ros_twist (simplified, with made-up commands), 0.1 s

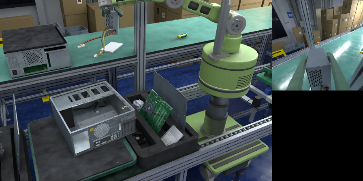R 562 602 1385, 78 -42 -46, -47 -88 0, 94. Camera -1045 1199 1846, 76 -37 -53, -44 -90 0

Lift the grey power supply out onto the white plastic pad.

twist: {linear: {x: 0.011, y: 0.009, z: -0.105}, angular: {x: -0.11, y: -0.18, z: 0.01}}
gripper: {position: 0.054}
